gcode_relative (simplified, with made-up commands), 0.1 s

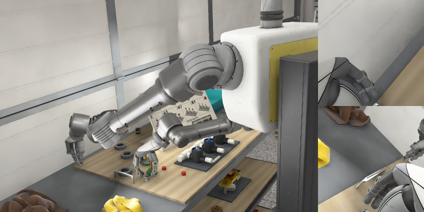R 475 242 43, 0 0 -100, 68 73 0, 29, tips 15 28 134, 25 73 135, 7 73 135, -11 43 71. L 792 419 44, 0 0 -100, -100 -9 0, 29, tips 15 -27 134, 26 -72 135, 7 -73 135, -11 -44 71. Base. Camera -700 833 741, 83 -47 -30, -52 -85 -7

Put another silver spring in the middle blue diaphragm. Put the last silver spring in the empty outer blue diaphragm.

T1 G91 G1 X0.8 Y0.1 Z-2.7 A0.0 B0.0 C0.0 S22.6
T1 M100 (thumb) -0.7 1.2 0.0
T1 M100 (index) 0.0 -1.1 0.0
T1 M100 (middle) 0.0 -1.0 0.0
T2 G91 G1 X0.0 Y0.2 Z-3.0 A0.0 B0.0 C0.0 S21.9
T2 M100 (index) 0.0 1.8 0.3
T2 M100 (middle) 0.0 1.1 0.0
